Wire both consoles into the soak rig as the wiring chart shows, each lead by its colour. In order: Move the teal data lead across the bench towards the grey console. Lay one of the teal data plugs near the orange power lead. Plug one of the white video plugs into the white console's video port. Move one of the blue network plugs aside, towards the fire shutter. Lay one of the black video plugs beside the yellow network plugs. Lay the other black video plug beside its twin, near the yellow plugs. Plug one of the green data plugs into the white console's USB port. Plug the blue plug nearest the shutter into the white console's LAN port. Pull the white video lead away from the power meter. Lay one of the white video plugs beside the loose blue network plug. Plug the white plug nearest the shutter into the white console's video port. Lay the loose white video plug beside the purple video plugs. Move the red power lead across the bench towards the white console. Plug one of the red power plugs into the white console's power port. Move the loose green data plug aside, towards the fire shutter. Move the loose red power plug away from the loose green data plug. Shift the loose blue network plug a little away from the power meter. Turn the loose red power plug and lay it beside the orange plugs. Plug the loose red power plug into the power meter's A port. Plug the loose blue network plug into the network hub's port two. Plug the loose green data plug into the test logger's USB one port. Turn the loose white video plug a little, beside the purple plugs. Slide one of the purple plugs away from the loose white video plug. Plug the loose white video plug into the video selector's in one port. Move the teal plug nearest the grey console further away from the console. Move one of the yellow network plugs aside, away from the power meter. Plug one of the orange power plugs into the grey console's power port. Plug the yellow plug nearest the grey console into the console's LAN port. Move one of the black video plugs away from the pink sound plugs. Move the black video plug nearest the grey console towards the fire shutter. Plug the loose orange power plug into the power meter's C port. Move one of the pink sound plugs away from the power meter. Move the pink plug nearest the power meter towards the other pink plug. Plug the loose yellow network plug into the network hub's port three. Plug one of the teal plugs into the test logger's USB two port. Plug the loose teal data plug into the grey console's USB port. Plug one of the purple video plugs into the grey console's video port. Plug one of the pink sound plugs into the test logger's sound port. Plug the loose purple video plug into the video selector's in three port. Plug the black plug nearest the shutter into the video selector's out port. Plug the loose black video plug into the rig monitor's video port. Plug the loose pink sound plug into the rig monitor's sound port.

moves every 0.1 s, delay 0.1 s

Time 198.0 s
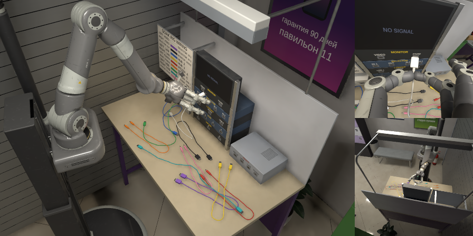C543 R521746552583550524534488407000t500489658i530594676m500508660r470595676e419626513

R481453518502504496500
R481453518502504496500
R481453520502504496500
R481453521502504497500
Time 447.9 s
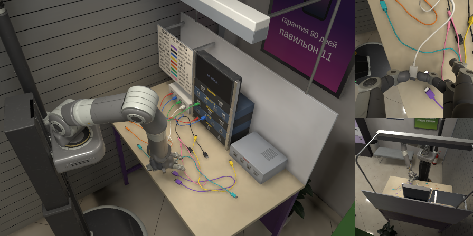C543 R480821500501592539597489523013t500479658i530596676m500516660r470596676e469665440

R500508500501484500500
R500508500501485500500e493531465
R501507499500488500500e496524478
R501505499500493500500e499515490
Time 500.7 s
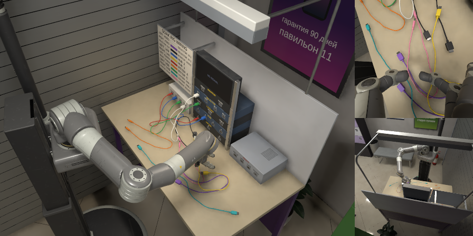C543 R511813504477590537597521510022t500476658i530625656m500522660r470623659e461727409

R472477510490511494500e498465494
R471476513489512494500
R472477517490513495500
R480483524493514495500
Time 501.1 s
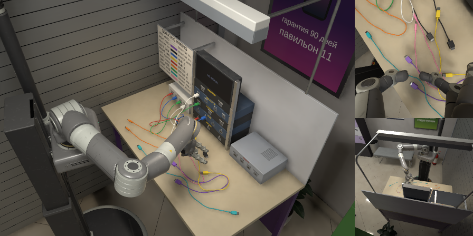C543 R500803508490596527599512492024t500475658i530625656m500523660r470623659e460711406

R491490531495515494500
R505500538499515494500e523489529
R517508543504513493500e523509529
R524513542507511493500e520519526
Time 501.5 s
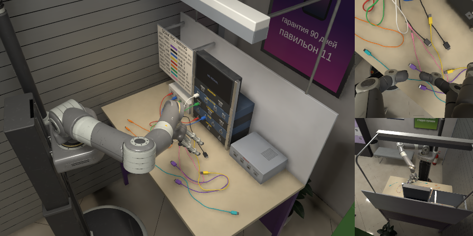C543 R497798521505598520595502468024t500475658i530625656m500523660r470623659e469698418

R527514541508510492500e517526523
R528516540509509491500e514531520
R529518539509508490500
R528521536510508489500
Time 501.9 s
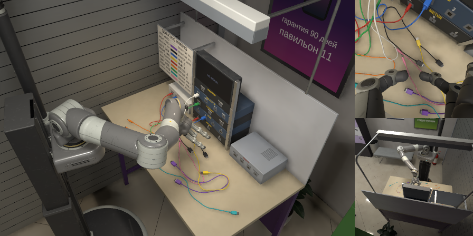C543 R508805540519594528589496454024t500475658i530625656m500523660r470622659e477708429

R526524534511509488500e503551512
R522528529509507490500e500555513
R518532523506505493500e499547515
R512532514503503495500e498535512
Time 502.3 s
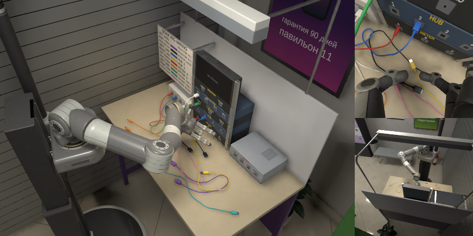C543 R520815555536586537582490443024t500475658i530625656m500523660r470622659e480725437

R506527507e497525507
R503515501
R501505499
hold
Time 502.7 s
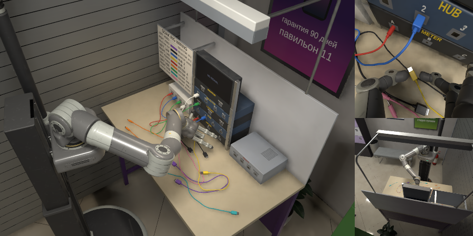C543 R523825560540583538580488441024t500475658i530625656m500523660r470622659e480736441

hold
hold
Re507481506
Re513462513
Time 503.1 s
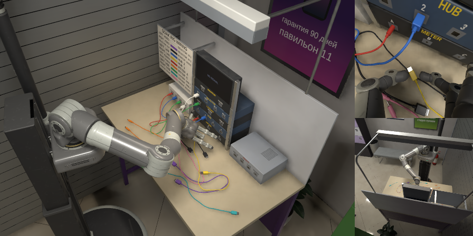C543 R523826560540583538580488441024t500475658i530625656m500523660r470622659e480736441

Re514455519
R500500500e512456522
hold
hold
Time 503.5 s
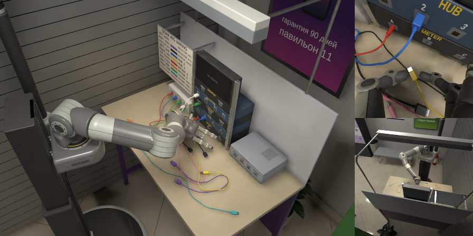C543 R524826560541583538580488441024t500475658i530625656m500523660r470622659e485719449

hold
hold
Re507449535
Re507413571
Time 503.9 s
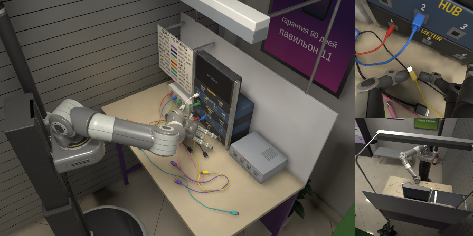C543 R523826560540583538580489441024t500475658i530625656m500523660r470622659e486717449

Re501436561
Re496459543
Re495471532
Re495480528
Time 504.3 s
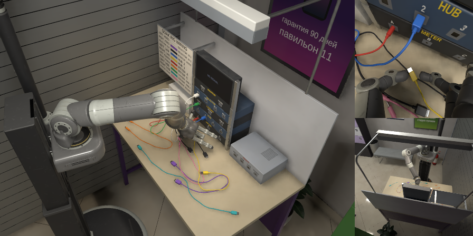C543 R523826560541583538580488441024t500475658i530625656m500523660r470622659e487691472

Re495483527
Re494484526
Re493485526
Re493488524
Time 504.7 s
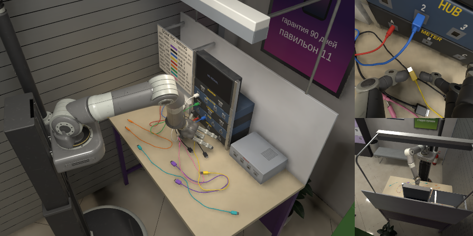C543 R523826560540583538580488441024t500475658i530625656m500523660r470622659e485684483

Re493489523
Re493490523
Re493492522
Re492492522
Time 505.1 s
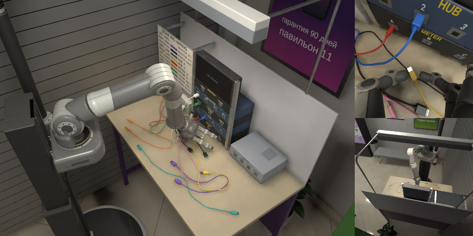C543 R523826560540583538580488441024t500475658i530625656m500523660r470622659e482679493

Re491493523
Re491493522
Re491495521
Re493496515
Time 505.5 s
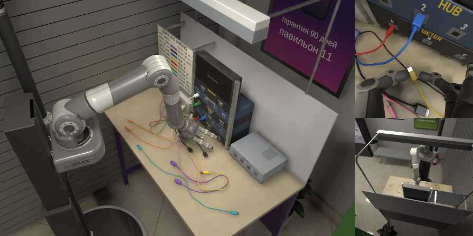C543 R523826560540583538580488441024t500475658i530625656m500523660r470622659e479676502

hold
hold
R500501496
R499503494
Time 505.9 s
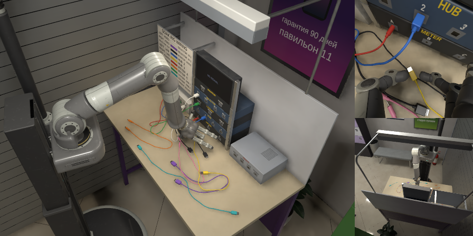C543 R523826560540583538580488441024t500475658i530625656m500523660r470622659e477675506

R499509495
R499514498
R500512500
R501507500
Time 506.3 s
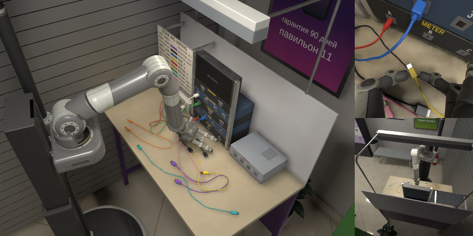C543 R523830558540583538580488441024t500475658i530625656m500523660r470622659e478678505

hold
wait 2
R499500500
Rt500504500m500496500r500502498
R500500500t500505500m500495500
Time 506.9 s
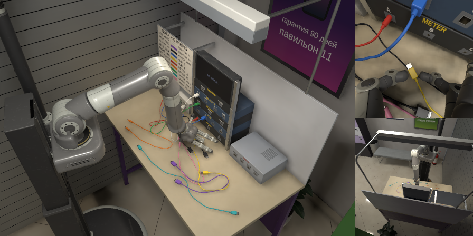C543 R523831558540583538580488441024t500475658i530625656m500523660r470622659e479680505

Rt500505500m500495500
Rt500504500m500495500
Rt500503500m500495500
Rt500499500i500499501m500498499
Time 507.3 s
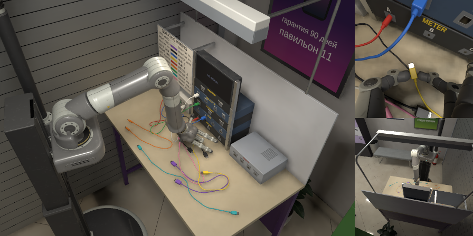C543 R523831558540583538580488441014t500480658i530625656m500518660r470621660e479680505

Rt500500498i500496504m500497497r500501499
Rt500502498i500493506m500495497r500496503
Ri500493506m500496498r500493506
Rt500503499i500492506m500496499r500493506
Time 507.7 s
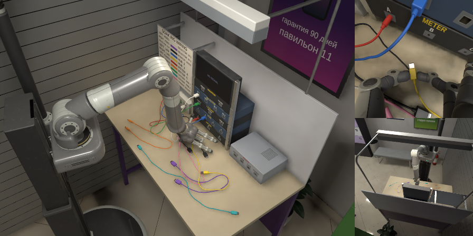C543 R523831558540583538580488441012t500480657i530622660m500515659r470619662e479680505

Rt500504499i500492506m500496499r500495504
Rt500503499i500492506m500497499
Ri500492505r500498501
Ri500494504m500496499r500498501
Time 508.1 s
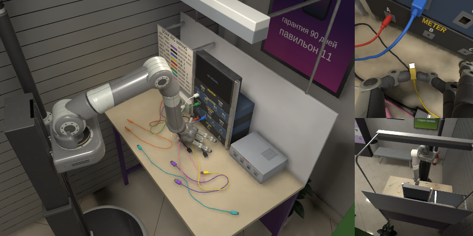C543 R523831558541583538580488441011t500480658i530612667m500515660r470613667e479680505

Ri500495503m500496498r500497502
R499496498t500505498i500495503m500493497r500494504
R498486495501502500500t500507497m500490495r500493504e496486497
R497475489501504500500t500506497i500496502m500491496r500494504e492475494
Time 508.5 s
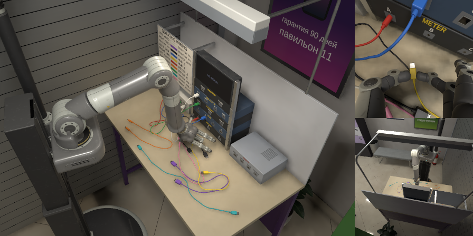C543 R523831558541583538580488441011t500481657i530605672m500515660r470611668e479679505

R495466481500506500500t500505498i500496502m500492497r500495503e487466493
R494462475500508500500i500496502r500495503e482461492
R495461472500510501500t500506497i500496502m500491496r500497501
R495463470500512501500m500490495r500498501
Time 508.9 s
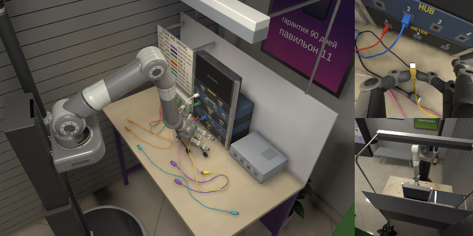C543 R521817550544583535574488434010t500481658i530600674m500514660r470603673e473665502

R495464467500514500500t500507496i500497501m500489494r500497501
R495466465500515500500t500508496r500496502
R496469464499516500500i500498501
R496473463499517500500r500497501
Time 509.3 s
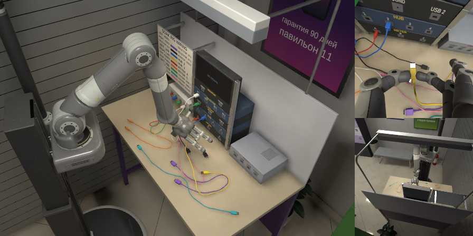C543 R519800535550583525559489420009t500482657i530596676m500514660r470599675e463649497

R496478464500518500500
R497482464500518500500i500499500m500488494r500498501
R497486465499518501500
R497489466499519501500
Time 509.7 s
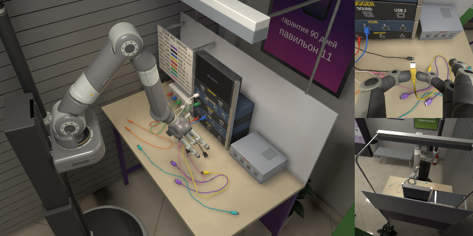C543 R517790519555583512536489407009t500482658i530595676m500514660r470596676e453639496

R497491467499519500500
R497494467499518500500
R498496467499518500500
R499499467499518500500
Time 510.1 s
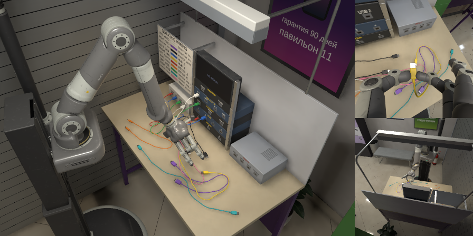C543 R516786503555583496509489401009t500482658i530595676m500514660r470595676e447635498

R499501467499518500500
R499503467499518500500
R499506467499519500500
R500508466499519500500
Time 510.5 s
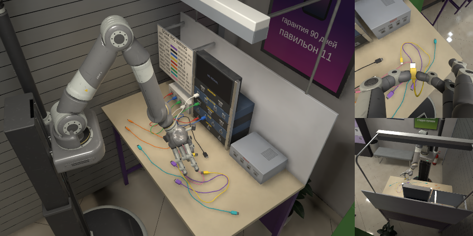C543 R515786488552583481482489402009t500482658i530595676m500514660r470595676e446635501

R501510466499518500500
R502513466500518500500
R502516465500518500500
R504519464499517500500
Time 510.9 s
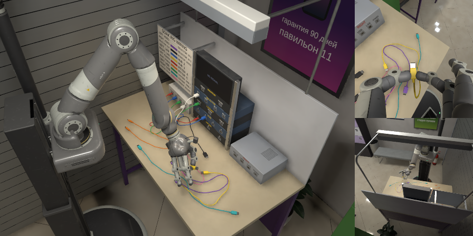C543 R515791473544583467455489411009t500482658i530595676m500514660r470595676e451640505

R506522463499517500500
R509524462499517500500
R511527463500516500500
R513530464500514500500
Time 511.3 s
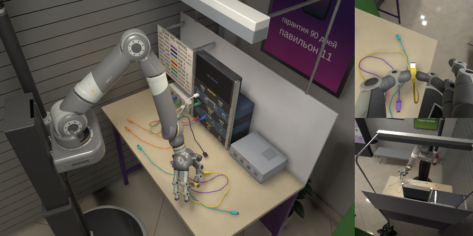C543 R517800456534583456433488426009t500482658i530595676m500514660r470595676e461652508

R514531465500512500500
R516531467500509500500
R519531468499506500500
R520531469500504500500
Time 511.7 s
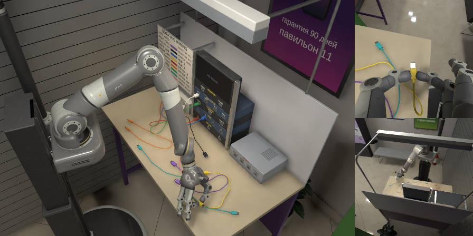C543 R523814440525583451421488440009t500482658i530595676m500514660r470595676e474669507

R520530472
R519526476500500499500
R515521482
R511515488
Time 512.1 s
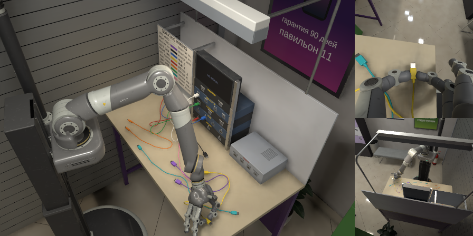C543 R532828427522583449418488444009t500482658i530595676m500514660r470595676e483683495

R506507495
hold
R501500501
hold
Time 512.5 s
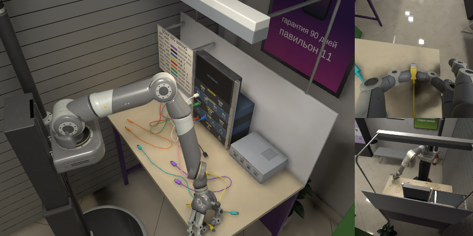C543 R534832424523583449418488443009t500482657i530595676m500514660r470595676e485688492

Rt500505498m500492497
Rt500501499m500498499
Rt500499500m500501500
Rt500497500m500502500
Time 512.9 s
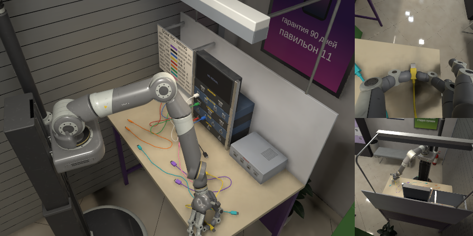C543 R534832424523583450418489443010t500482657i530595676m500515660r470595676e485688492

Rt500496500m500503500
Rt500496500m500503500
hold
hold
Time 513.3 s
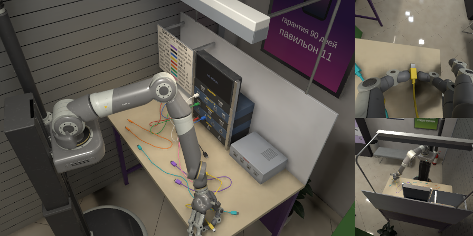C543 R535832424523583450418488443017t500478657i530595676m500518661r470595676e485688493

hold
hold
R500498500
R500495500t500501500i500511494m500501499r500511494
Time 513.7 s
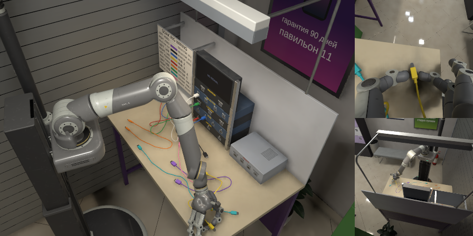C543 R535832424523583449418488443019t500477657i530595676m500519661r470595676e485688493

R500491500i500515492r500515491
R500486500i500518490r500517490
R499484500i500516489r500515490
R500490499i500513491r500512491
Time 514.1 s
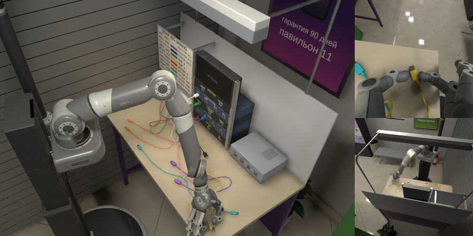C543 R535828424523583449418488443019t500478657i530609669m500520660r470609669e484684491

Ri500509493r500510492
R500500500i500506495
Rt500500501r500504497
Ri500504496
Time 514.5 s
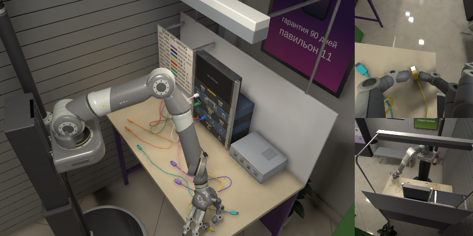C543 R535825424523583449418488443019t500478657i530621660m500520660r470623659e483681490

R500499500t500502500i500503497m500498500r500501499
R500489501m500498499
R499476503m500499500
R498464510500498500500m500497499r500501499
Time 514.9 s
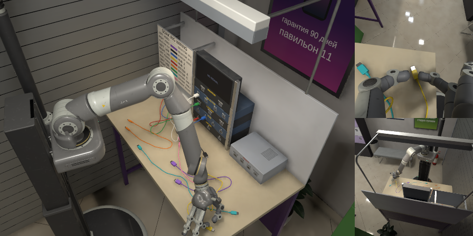C543 R535823424523583449418488443017t500479658i530621661m500519660r470623658e482679489

R496459518500496500500i500504496m500499501r500502498
R496467521499493500500t500502499i500503497m500497499r500502498
R496479520499491500500t500500501m500500501r500504496
R496486519499489500500t500500501i500503497e488487520
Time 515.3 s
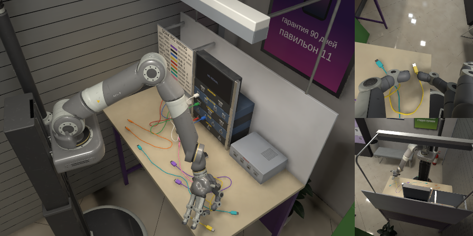C543 R533808431527583451422489438014t500480657i530620661m500517660r470621660e475664492

R495489519499488500500i500503497m500501501e489483502
R494491520500488500500i500503497e490481486
R495492522500487500500i500503497
R495493529499484499500i500503497
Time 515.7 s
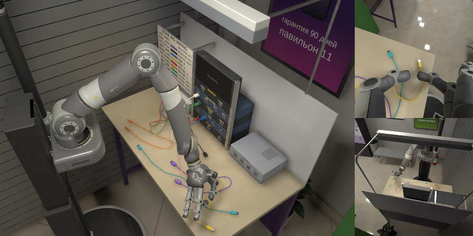C543 R532802440536582456435488425014t500480658i530618663m500517660r470622660e470657493

R494494536499482499500
R493496540500482499500
R492499542500482499500
R492501544500481499500i500506495
